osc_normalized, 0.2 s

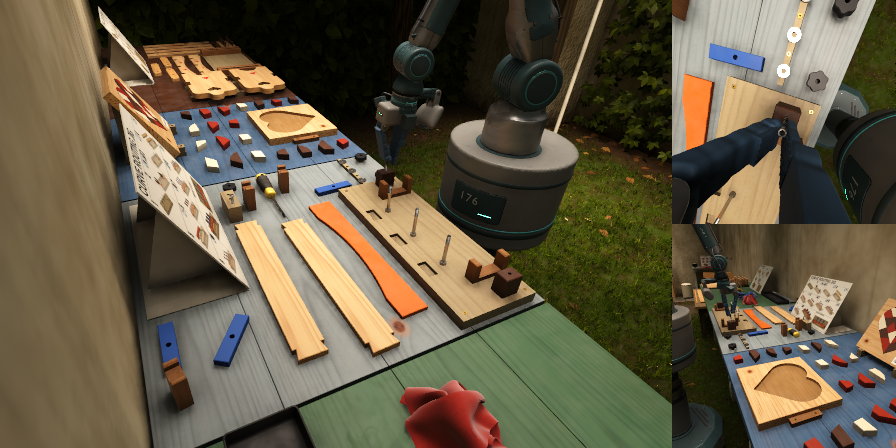R 305 -202 108, 8 -8 -99, -92 37 -10, 5. Base. Camera 1156 344 597, -62 -53 -58, -66 75 3

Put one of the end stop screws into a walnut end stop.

[0.003, -0.002, -0.031, 0.000, 0.000, 0.000, 1.00, 0.000, 0.000, 0.000]
